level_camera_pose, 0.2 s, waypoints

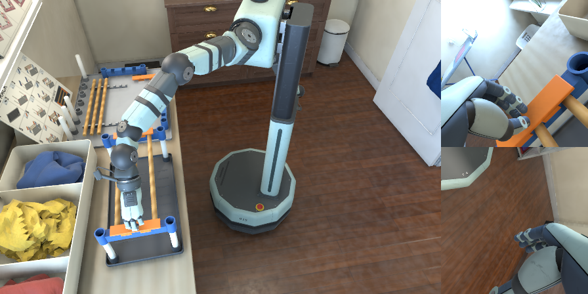R 375 1296 1514, 28 84 46, -96 25 13, 81, tips 13 -10 103, 18 89 104, 3 90 105, -11 90 102. L -251 835 471, 0 100 1, -20 -1 98, 2, tips 13 -32 104, 20 -47 104, 5 -47 105, -8 -34 55. Base. Camera 1854, 0 74 67, 100 0 0
R594824628528584546404525513081t500500500i500500500m500500500r500500500 L437709368500600501480499598002t500500500i500500500m500500500r500500500 B500500500

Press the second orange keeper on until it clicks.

L437709368500600501480499598006t500502501i500498500m500499501r500500501
